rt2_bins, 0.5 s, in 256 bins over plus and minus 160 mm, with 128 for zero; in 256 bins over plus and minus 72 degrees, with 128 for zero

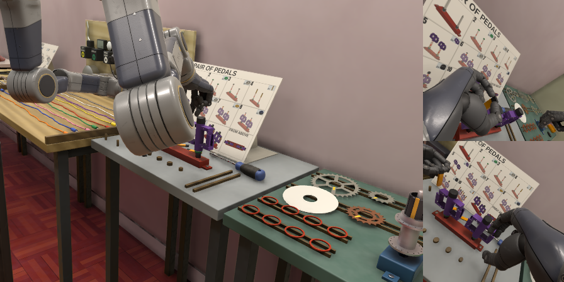R 380 -108 174, 18 17 -97, 97 15 21, 34, tips 15 22 124, 24 71 125, 6 72 126, -10 41 66, -21 40 59. L 475 101 172, -9 -99 -11, -100 9 0, 3, tips 18 -33 107, 19 -58 107, 6 -45 63, -10 -43 56, -22 -41 51. Base. Camera -272 -741 390, 73 61 -30, 66 -74 9

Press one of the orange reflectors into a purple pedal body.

0 128 128 128 128 128 128 163 128 128 128 128 128 128 128 128 128 128 128 128 128 128 128 128 124 117 123 129 126 255 128 128 128 128 128 128 128 128 128 128 128 128 128 128 128 128 128 128
